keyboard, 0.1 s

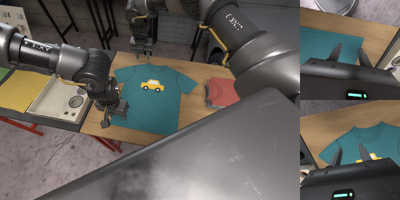R -40 541 592, 2 99 13, 99 0 -13, 50. L -140 541 232, 0 100 0, -97 0 25, 50. Base. Head -25 60. Camera 637, 0 87 50, 100 0 0

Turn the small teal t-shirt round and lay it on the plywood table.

R> a2 f18 w5 L> d2 f18 s1
